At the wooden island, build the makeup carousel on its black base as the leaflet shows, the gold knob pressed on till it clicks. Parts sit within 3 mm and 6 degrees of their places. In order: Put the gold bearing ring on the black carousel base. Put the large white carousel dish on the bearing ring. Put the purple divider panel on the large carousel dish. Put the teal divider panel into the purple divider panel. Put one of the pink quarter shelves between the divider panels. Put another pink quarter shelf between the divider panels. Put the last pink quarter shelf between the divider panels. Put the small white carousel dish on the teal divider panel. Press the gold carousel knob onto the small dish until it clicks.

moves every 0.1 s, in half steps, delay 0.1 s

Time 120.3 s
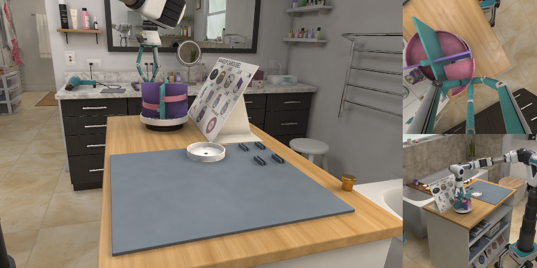C519 R450550548498600500433499574001t500495699i506505700m494505700e473483462

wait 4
R498496497
hold
hold
R498496497
hold
hold
R505504486500502500500
R510510477499504498500
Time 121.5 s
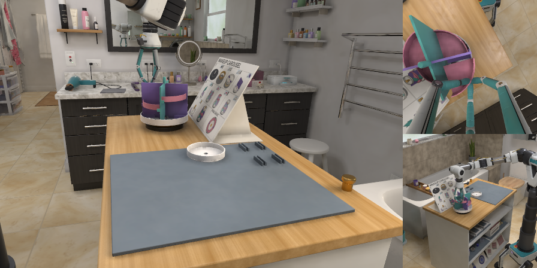C519 R450551548498600500433499574001t500495699i506505700m494505700e474484461

R512516476
R510516480
R504518489
R501518494
hold
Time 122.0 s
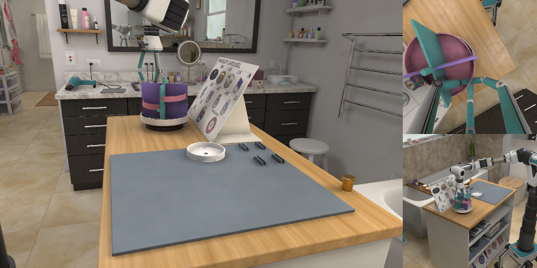C519 R452554545498600499434499575001t500495699i506505700m494505700e476486459

R498506497
hold
hold
hold
Rt500487500i513507500m487507500
